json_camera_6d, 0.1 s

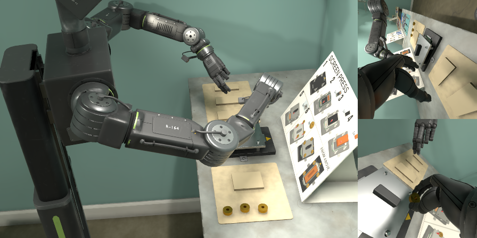R 255 -7 1505, 6 81 59, -4 -59 81, 21, tips 13 21 104, 20 54 105, 6 55 105, -9 35 47, -18 35 42. L 163 -126 1625, 62 60 51, -11 -58 81, 72, tips 13 3 105, 20 -81 106, 5 -82 105, -8 -34 56, -18 -33 50. Base. Camera 992, -7 -81 -59
{"right": {"position": [0.255, -0.007, 1.505], "rotation": [-0.997, 0.072, 0.000, -0.042, -0.585, 0.810], "gripper": 0.021, "thumb": [0.013, 0.021, 0.104], "index": [0.020, 0.054, 0.105], "middle": [0.006, 0.055, 0.105], "ring": [-0.009, 0.035, 0.047], "little": [-0.018, 0.035, 0.042]}, "left": {"position": [0.163, -0.126, 1.625], "rotation": [-0.777, 0.556, 0.295, -0.107, -0.579, 0.808], "gripper": 0.072, "thumb": [0.013, 0.003, 0.105], "index": [0.020, -0.081, 0.106], "middle": [0.005, -0.082, 0.105], "ring": [-0.008, -0.034, 0.056], "little": [-0.018, -0.033, 0.050]}, "base": [0.000, 0.000, 0.000]}

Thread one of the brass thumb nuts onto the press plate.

{"right": {"position": [0.252, -0.017, 1.542], "rotation": [-0.997, 0.077, 0.006, -0.041, -0.589, 0.807], "gripper": 0.006, "thumb": [0.015, 0.034, 0.101], "index": [0.019, 0.047, 0.103], "middle": [0.005, 0.050, 0.103], "ring": [-0.009, 0.035, 0.047], "little": [-0.018, 0.034, 0.043]}, "left": {"position": [0.163, -0.126, 1.625], "rotation": [-0.777, 0.556, 0.296, -0.106, -0.579, 0.808], "gripper": 0.072, "thumb": [0.013, 0.003, 0.105], "index": [0.020, -0.081, 0.106], "middle": [0.005, -0.082, 0.105], "ring": [-0.008, -0.034, 0.056], "little": [-0.018, -0.033, 0.050]}, "base": [0.000, 0.000, 0.000]}
